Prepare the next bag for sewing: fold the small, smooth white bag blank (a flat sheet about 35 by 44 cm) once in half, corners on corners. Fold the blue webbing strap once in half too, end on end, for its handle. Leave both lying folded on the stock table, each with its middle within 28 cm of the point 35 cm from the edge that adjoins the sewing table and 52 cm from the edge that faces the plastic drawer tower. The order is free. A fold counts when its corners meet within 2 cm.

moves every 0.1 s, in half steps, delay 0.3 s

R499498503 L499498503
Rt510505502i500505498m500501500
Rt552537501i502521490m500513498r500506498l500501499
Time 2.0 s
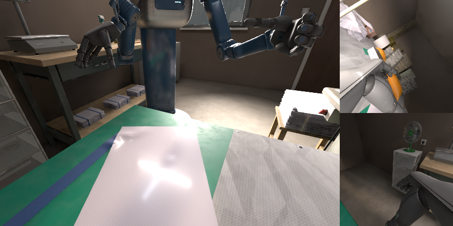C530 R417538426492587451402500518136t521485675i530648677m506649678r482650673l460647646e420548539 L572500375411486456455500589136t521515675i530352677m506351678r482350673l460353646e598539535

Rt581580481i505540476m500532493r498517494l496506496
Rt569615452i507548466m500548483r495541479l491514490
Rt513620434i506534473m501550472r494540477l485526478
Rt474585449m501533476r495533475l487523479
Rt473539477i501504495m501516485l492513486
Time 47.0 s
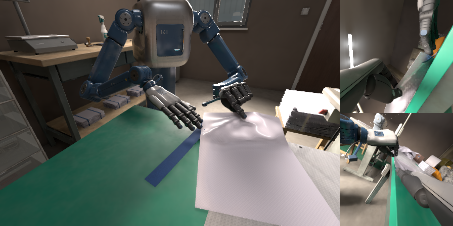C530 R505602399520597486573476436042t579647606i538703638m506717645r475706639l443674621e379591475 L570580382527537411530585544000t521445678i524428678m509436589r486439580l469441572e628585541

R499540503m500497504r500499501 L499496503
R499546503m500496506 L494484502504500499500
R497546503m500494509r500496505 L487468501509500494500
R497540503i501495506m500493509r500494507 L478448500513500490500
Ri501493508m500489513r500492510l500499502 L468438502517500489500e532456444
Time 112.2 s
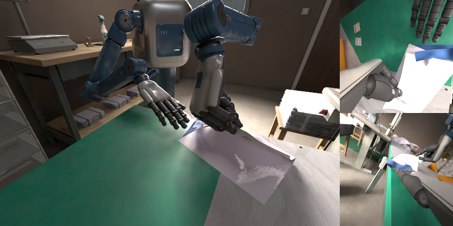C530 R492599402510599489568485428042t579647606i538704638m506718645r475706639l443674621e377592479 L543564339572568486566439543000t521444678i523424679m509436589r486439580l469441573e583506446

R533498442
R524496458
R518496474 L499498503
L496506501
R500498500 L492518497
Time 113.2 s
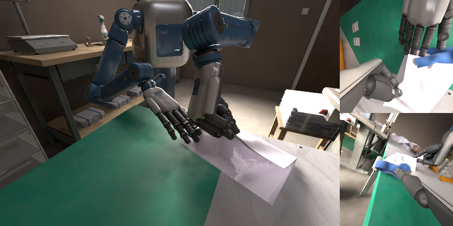C530 R500599384510599489568485428042t579647606i538704638m506718645r475706639l443674621e389592466 L541569338572568486566439543000t521444678i523424679m509436589r486439580l469441573e581508446

R494498507 L493518498
R497498503 L498506501
hold
hold
hold
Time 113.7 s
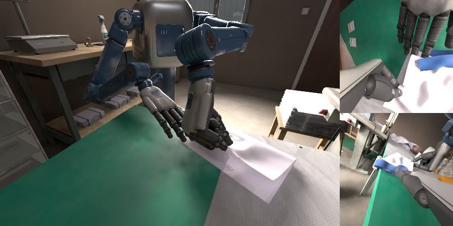C530 R497599386510599489568485428042t579647606i538704638m506718645r475706639l443674621e387592469 L538577336572568486566439543000t521444678i523424679m509436589r486439580l469441573e575512445

L501498502
hold
R499500503495500504500
R495502504491500510500
R494506507488500513500
R493510505489500511500
R495510504492500507500
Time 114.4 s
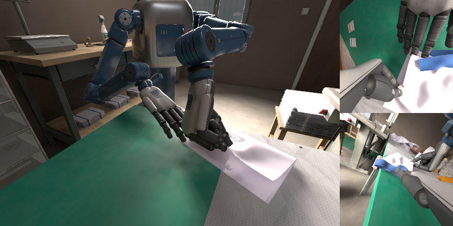C530 R497600385509599488568485428042t579647606i538704638m506718645r475706639l443674621e386592469 L538577336572568486566439543000t521444678i523424679m509436589r486439580l469441573e575512445

hold
Rm500498502 L499498503
Ri500499501 L496500500
L493504498
Ri500498501m500498503 L492508497
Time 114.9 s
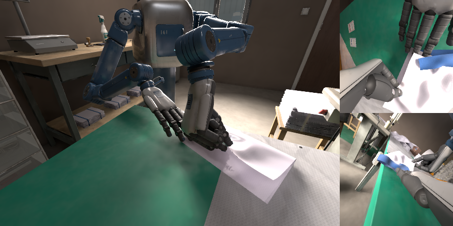C530 R495601386502598480569484429043t579647606i538705637m506719643r475706639l443674621e385592470 L538577336572568486566439543000t521444678i523424679m509436589r486439580l469441573e575512445

L490510497
Rm500497503 L492510497
L495510498
Rm500497503 L497508499
hold
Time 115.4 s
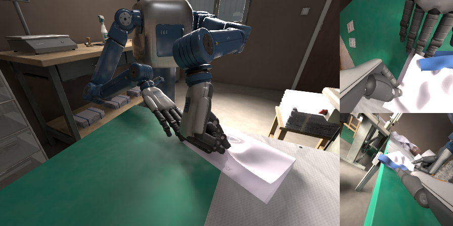C530 R495601386502598480569484429043t579647606i538704637m506719644r475706639l443674621e385592470 L536579335572568486566439543000t521444678i523424679m509436589r486439580l469441573e572513445

L499498503
hold
Ri500500501
hold
Rm500497504
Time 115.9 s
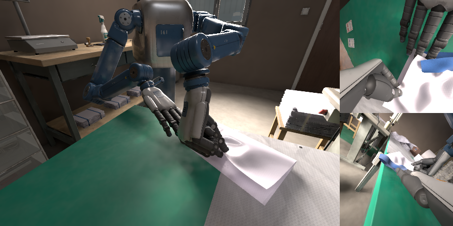C530 R495601386502598480569484429042t579647606i538703637m506718644r475706639l443674621e385592470 L535581334572568486566439543000t521444678i523424679m509436589r486439580l469441573e570514445

hold
hold
Rm501497503 L499502503
L496508501
L494510502
R501500502 L494508502
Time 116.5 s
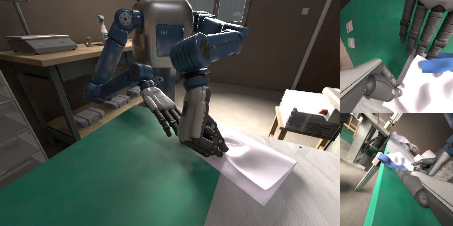C530 R495601386503598480569484429042t579647606i538704638m506718645r475706639l443674621e385592471 L535581334572568486566439543000t521444678i523424679m509436589r486439580l469441573e570514445

R499494503 L497506503
R498490501 L500504504
R493488498
R485488495
R474492493501500502500i500500499m500501500
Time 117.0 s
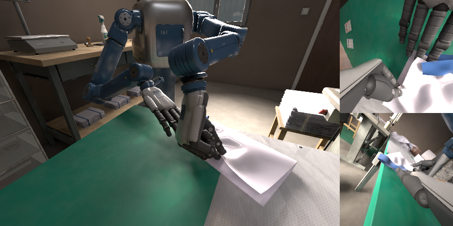C530 R495601386502598480569484429042t579647606i538703638m506717645r475706639l443674621e385592470 L533584334572568486566439543000t521444678i523424679m509436589r486439580l469441573e568516445

R467496492m500502498
R464498495
R462496496
R460496501
R457496506
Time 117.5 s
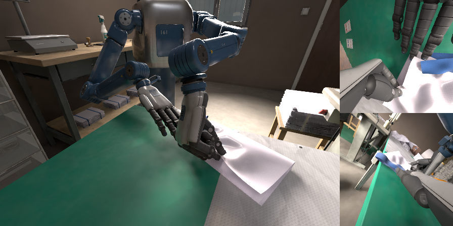C530 R491599384501598481569485429041t579647606i538703638m507717647r475706639l443674621e381590470 L533584334572568486566439543000t521444678i523424679m509436589r486439580l469441573e569516445

R458496514
R461494515
R468492517
R478490515
R489492511
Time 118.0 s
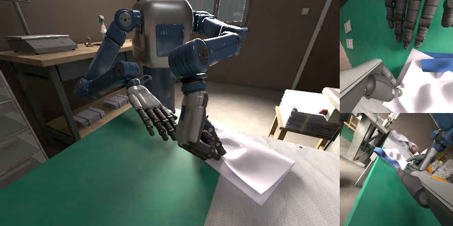C530 R480599384502598481569485429042t579647606i538703637m507717645r475706639l443674621e371586474 L533584334572568486566439543000t521444678i523424679m509436589r486439580l469441573e569516445

hold
hold
hold
R507496508502500499500 L503486503
R515496516503500497500 L504472505
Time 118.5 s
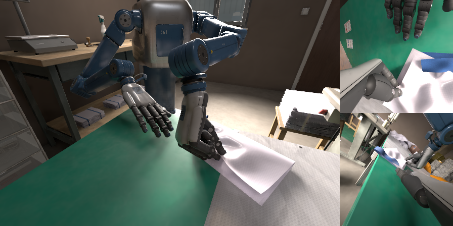C530 R474598387502598481569485429042t579647606i538703637m507717645r475706639l443674621e366583477 L533584334572568486566439543000t521444678i523424679m509436589r486439580l469441573e569516445

R526498528505500496500 L509454507e508476499
R534500538506500493500 L515444511e514470497
R543500543506500493500 L523436515
R546500540506500493500 L529438519
R547500527506500493500 L529444519
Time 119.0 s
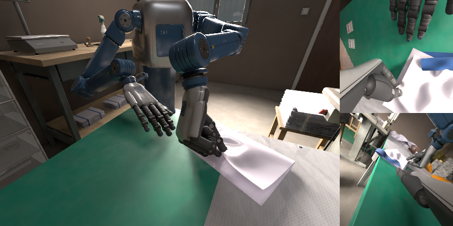C530 R476598390503598483569485429042t579647606i538703637m507717645r475706639l443674621e367585477 L534580334572568485566439543000t521444678i523424679m509436589r486439580l469441573e571513445

R543502511506500493500 L526456518
R544504487505500496500 L516472513
R546502463 L509484507
R546500447 L504494505
R542500443
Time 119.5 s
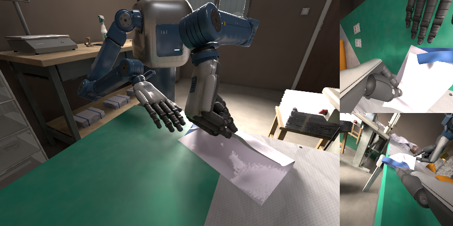C530 R487598398509599488568485428042t579647606i538703637m507717645r475706639l443674621e375590478 L540567338572568485567439543000t521444678i523424679m509436589r486439580l469441573e581507446

R534498454
R521496470
R509496486m499500500
hold
hold
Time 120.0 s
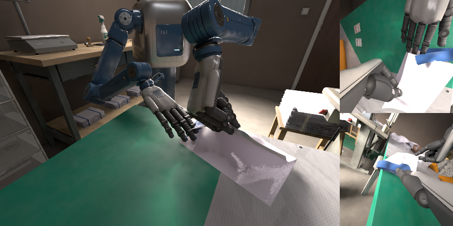C530 R499599386509599490568486428042t579647606i538703637m507718645r475706639l443674621e388591467 L541564339572568486566439543000t521444678i523424679m509436589r486439580l469441573e582506446

hold
R501498502
hold
hold
hold
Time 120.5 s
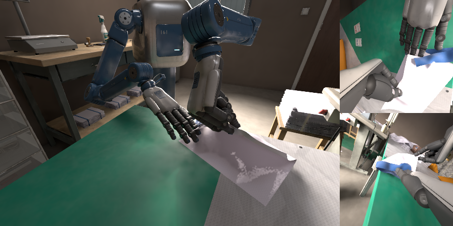C530 R500599384510599489568485428042t579647606i538703637m506718645r475706639l443674621e389591466 L541564339572568486566439543000t521444678i523424679m509436589r486439580l469441573e582506446

hold
hold
L497504499
L492512497
R498498501498500501500 L487524494
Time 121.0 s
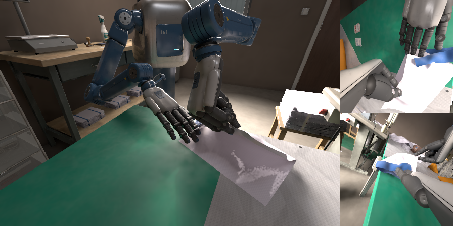C530 R500599384510599489568485428042t579647606i538703637m506718645r475706639l443674621e389591466 L541564339572568486566439543000t521444678i523424679m509436589r486439580l469441573e582506446

R492498501497500503500 L483534490
R488498503495500504500 L483544485
R486500503495500504500 L485548484
R487500505497500503500 L487548488
R487500505498500505500 L488544492
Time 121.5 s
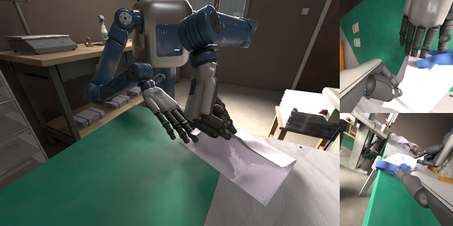C530 R499599384509599488568485428042t579647606i538703637m506718645r475706639l443674621e388591466 L539569337572568486566439543000t521444678i523424679m509436589r486439580l469441573e578509445

R488498503 L490536495
R492498501497498503500 L493530498e478512498
R494498502 L494518500
L498510501
hold
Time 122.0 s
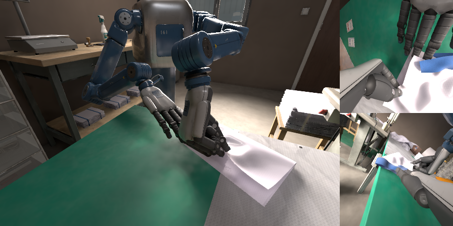C530 R495600384506599485568485428042t579647606i538703637m506718645r475706639l443674621e385590468 L535581333572568486566438543000t521444678i523424679m509436589r486439580l469441573e569514445

hold
hold
hold
hold
hold
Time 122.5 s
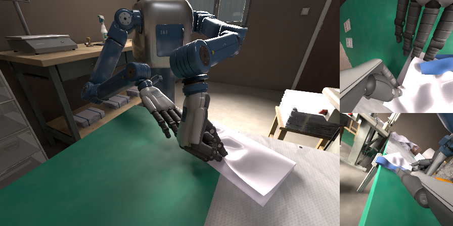C530 R494600384505599484569485429042t579647606i538703637m506718645r475706639l443674621e384590468 L534584333572568486566439543000t521444678i523424679m509436589r486439580l469441573e568515444

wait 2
R503496503 L501496504i502515495
L501494504t501490496i502509497m500501504r499501502l501501502
R503498503 L501492502t500501498i499494501m500501508r500502505l501502505
L501492502t500507499i499493499m500502513r500503511l501502507
R501498502 L496492500t500508499i499491499m500500509r500502507
R498496501 L490488495i499495499m500500503l500501502
R494496500 L480482488t500503500i500498500m500500503r500500503l500500502
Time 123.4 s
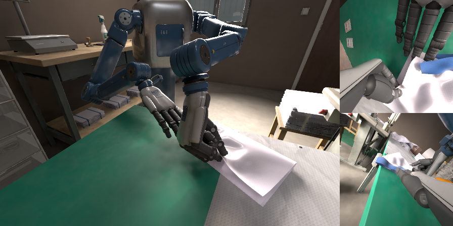C530 R495600384505599484569485429042t579647606i538703637m506718645r475706639l443674621e385590468 L534584333572568486566439543000t521444677i523422679m509437595r486441584l469443576e569515444

R492498501 L474476484l500500502
R494498500 L473466485r500500503l501500502
R496498500 L475462486m500500502r500500502l501500502
L486472493
Lt500499500l500501502
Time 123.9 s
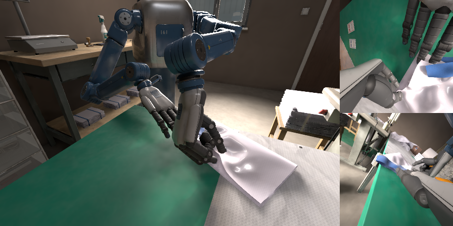C530 R494600384505599484569485429042t579647606i538703637m506718645r475706639l443674621e384590468 L530580330572568486566439543004t521452677i522416678m509438604r486442592l469443582e562513443

L503496503
hold
hold
L500492504496502506500
L501488504491502514500
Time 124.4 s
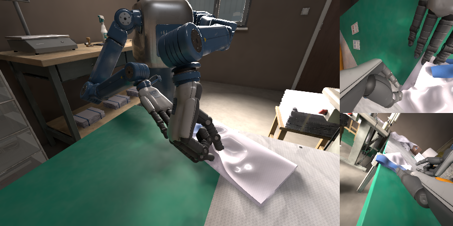C530 R493600384505599484569485429042t579647606i538703637m506718645r475706639l443674621e383590468 L528576328572568486566439543003t521451677i522416678m509438606r486442593l469445584e556510443

L509484505484502524500e589506508
L510482509481502529500e605510517
L512480515480502531500e607518520
L511484517480502531500
L514486518480502531500
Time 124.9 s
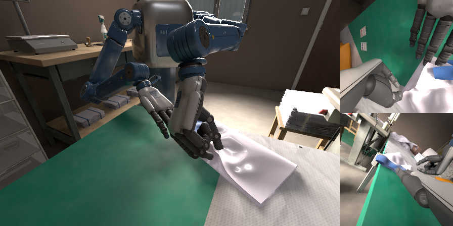C530 R493600384505599485569485429042t579647606i538703637m506718645r475706639l443674621e383590468 L527574328564574479573450547003t521451677i522416678m509438606r486442593l469445584e567510444

L515488522480504531500
L517488526480504531500
L516492530482502531500
L518498534482502531500
L517506538481502529500
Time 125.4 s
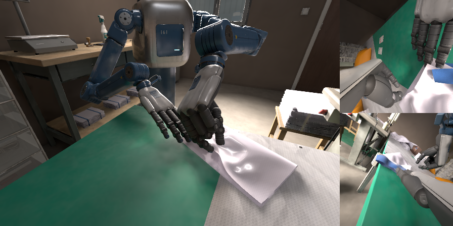C530 R493600384505599484569485429042t579647606i538703637m506718645r475706639l443674621e383590468 L528571331542583463584480550003t521451677i522416678m509438606r486442593l469445584e594517452

L515520537484502524500
L507530529490502517500
L500532515495502509500
L494530507
R501496502 L487524501
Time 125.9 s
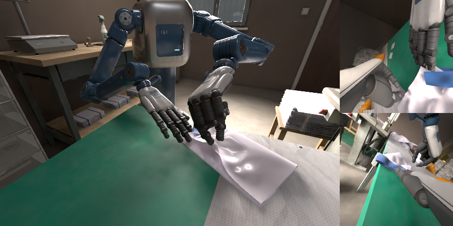C530 R493600384505599484569485429042t579647606i538703637m506718645r475706639l443674621e383590468 L531573339521584450586508550003t521451677i522416678m509438606r486442593l469445584e614531465

R500494504 L487524499
R496494506 L487520499e484508493
R491496506 L487520501e486506493
R491496504 L487514501
R491496504 L489512500
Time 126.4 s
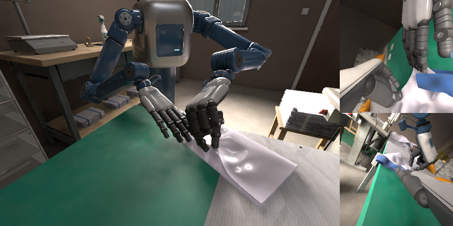C530 R493599384505599484569485429042t579647606i538703637m506718645r475706639l443674621e383589468 L528581340519584449587511549003t521451677i522416678m509438606r486442593l469445584e614537468

R493498503 L492508501
hold
R499498503 L499500503
hold
hold
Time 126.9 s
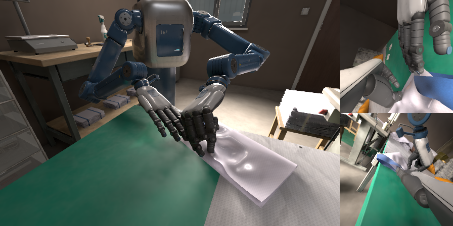C530 R491599384505599484569485429042t579647606i538703637m506718645r475706639l443674621e381589469 L525585339519584449586510549003t521451677i522416678m509438606r486442593l469445584e612539467

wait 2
R495498504
R490498506
R484498508
R478496511
R475496512
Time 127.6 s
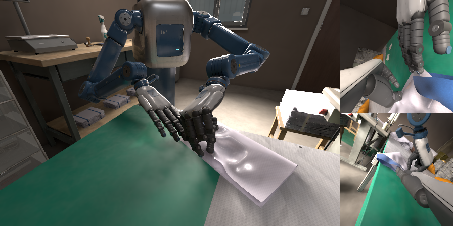C530 R490599385505599484569485429042t579647606i538703637m506718645r475706639l443674621e380589469 L525585339519584449587511549003t521451677i522416678m509438606r486442593l469445584e612539467

R472496515
R474496521
R473494524e478496521
R474492527e480496521
R478490526e482494516
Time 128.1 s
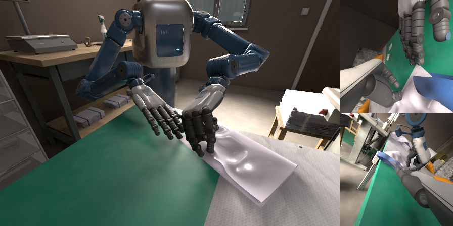C530 R484599387505599484569485429042t579647606i538703637m506718645r475706639l443674621e374587473 L525585339519584449587511549003t521451677i522416678m509438606r486442593l469445584e612539467

R490490517e491494506
R497496508e499498498
Re504500494
hold
hold
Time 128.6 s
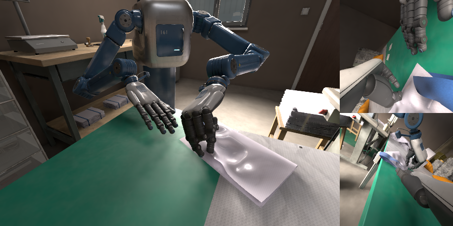C530 R478597393506599484569485429042t579647606i538703637m506718645r475706639l443674621e368586478 L525585339519584449587511549003t521451677i522416678m509438606r486442593l469445584e612539467

L502482506t500498500i500502500
L504464509t500495500i500506500
L512446519
L521442532502500499500t500495500i501506500
L534448547t500496500i501506500
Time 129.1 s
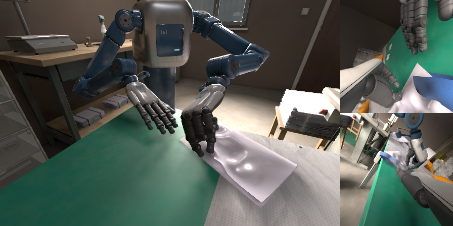C530 R478598393505599484569485429042t579647606i538703637m506718645r475706639l443674621e368585478 L525585339519584449587510549002t521451677i522416678m509438606r486442593l469445584e612539467

L541460555503500497500t500496500i501506500
L546474562t500499500i500503499
L545484564t501495499i501507498m500500498r500500499l501500499
L543498567504500499500i501505498m500500495r500500496l501499497
R503498501 L543510565t500495499l501499496
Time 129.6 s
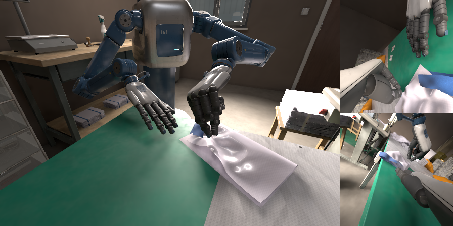C530 R478598393505599484569485429042t579647606i538703637m506718645r475706639l443674621e368585478 L531572348520584449587510549000t521444677i523425679m509438606r486442593l469445584e621534472

R509496501503502501500 L539526560503498497500m500500495r500500496l501499496e540504542
R520494501 L533540551503498497500m500500496r500499496l500499497
R532494500505500502500 L520546535
R540496499505500502500 L511540517504500499500l500500499
R543496496505500502500 L505532507t500497499m500500499
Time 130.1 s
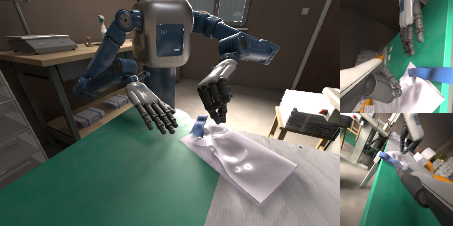C530 R479598393505599485569486429042t579647606i538703637m506718645r475706639l443674621e369586478 L542573364521584449587508549000t521443677i524425678m509438600r486443589l470444580e634534484

R545496493504500500500 L501526504t500497498
R541494490504500500500 L500524504
R535496491503500501500 L499518503t501495498i501507498
R525498492 L501514502t501491497i502510497m500500498r499499498l501500499
R517500493500500500500 L500508500t501489497i502512496m500500496r499499496l500499497
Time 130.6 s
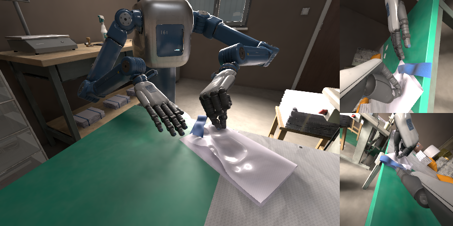C530 R489597392503599490569490428042t579647606i538703637m506718645r475706639l443674621e380589470 L545583369522584451587506550000t521443677i524425678m509438597r486442587l469443578e636538488

Lm500500496l501499497
Lt501490497m500500496r500499496l500499497
Lm500499497r500499497l500499497
Lm500499497
Lm500499498r500498498
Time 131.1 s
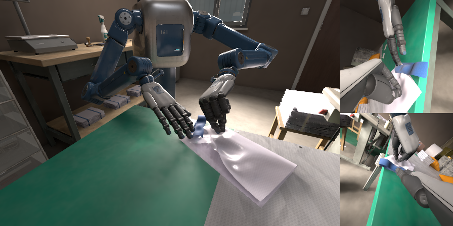C530 R495597390502600492569492428042t579647606i538703637m506718645r475706639l443674621e386590465 L545586369522584451587506550000t521442676i524427678m509438593r486441583l469442576e636540489

hold
L501500502
R498498501
hold
hold
hold
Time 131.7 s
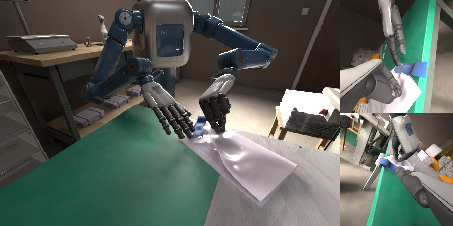C530 R495597390503600492569492428042t579647606i538703637m506718645r475706639l443674621e386590465 L545587369522584451587506550000t521442676i524427678m509436589r486439580l469441573e636540489

hold
hold
L499500503
L499504503
L498506501
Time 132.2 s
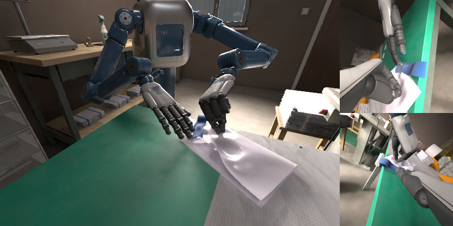C530 R494597390503600492569492428042t579647606i538703637m506718645r475706639l443674621e386590465 L545587369522584451587506550000t521442676i524427678m509436589r486439580l469441573e636540489

L500506500
L501506502
L501506502
L501508502
L501510502
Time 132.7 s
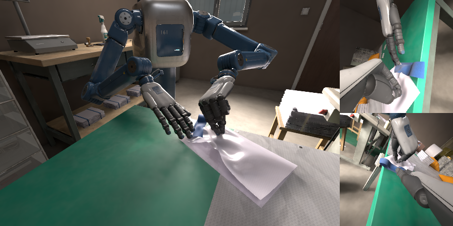C530 R494597390503600492569492428042t579647606i538703637m506718645r475706639l443674621e386590465 L545588368522584451587506550000t521442676i524427678m509436589r486439580l469441573e636541489

hold
L501510502
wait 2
R502498495502500499500
R505500490503500497500
R503502490
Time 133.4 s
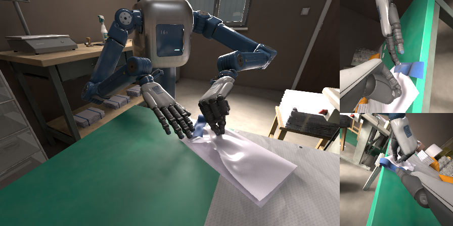C530 R494597390503600492569492428042t579647606i538703637m506718645r475706639l443674621e386590465 L545588369522584451587506550000t521442676i524427678m509436589r486439580l469441573e635541489

R500504496 L501508502
R499504498 L501506502
Rm500499501
R496502500
R494500500
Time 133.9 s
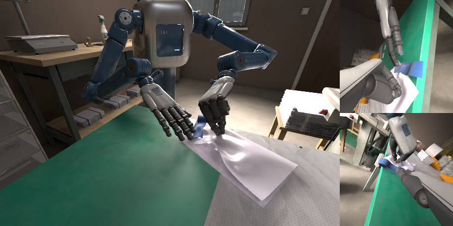C530 R495598388504600493569492428042t579647606i538703637m506718644r475706639l443674621e386590465 L545588369522584451587506550000t521442676i524427678m509436589r486439580l469441573e635541489

R491500499m500498502
R490498497m500498503
R488498498m500498503
R489500500
R491500499m499497503
